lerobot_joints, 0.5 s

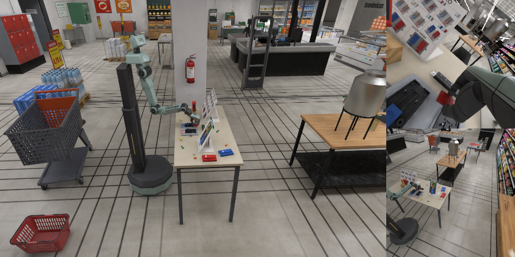R joints 19 6 103 18 -76 -29, 586 -95 932, 0 1 -100, 98 17 0, 13, tips 20 33 148, 21 77 150, 9 54 76, -13 52 68. Torso joints 774. Base. Camera 557 -2141 2133, 0 85 -52, 100 0 0
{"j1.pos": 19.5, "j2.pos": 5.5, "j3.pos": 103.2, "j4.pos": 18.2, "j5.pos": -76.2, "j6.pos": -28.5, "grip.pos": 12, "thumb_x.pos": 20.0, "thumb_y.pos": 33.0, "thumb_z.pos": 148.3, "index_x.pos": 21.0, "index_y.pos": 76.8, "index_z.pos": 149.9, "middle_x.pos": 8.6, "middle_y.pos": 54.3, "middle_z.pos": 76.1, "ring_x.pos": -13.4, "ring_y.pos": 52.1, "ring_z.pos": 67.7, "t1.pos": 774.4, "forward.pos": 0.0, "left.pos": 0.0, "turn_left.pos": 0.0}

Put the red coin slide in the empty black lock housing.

{"j1.pos": 16.0, "j2.pos": 0.1, "j3.pos": 109.5, "j4.pos": 3.3, "j5.pos": -72.6, "j6.pos": -4.7, "grip.pos": 0, "thumb_x.pos": 21.3, "thumb_y.pos": 45.0, "thumb_z.pos": 145.6, "index_x.pos": 22.6, "index_y.pos": 65.1, "index_z.pos": 146.8, "middle_x.pos": 8.6, "middle_y.pos": 54.4, "middle_z.pos": 76.2, "ring_x.pos": -13.4, "ring_y.pos": 52.2, "ring_z.pos": 67.7, "t1.pos": 774.4, "forward.pos": -0.2, "left.pos": 0.0, "turn_left.pos": 0.0}
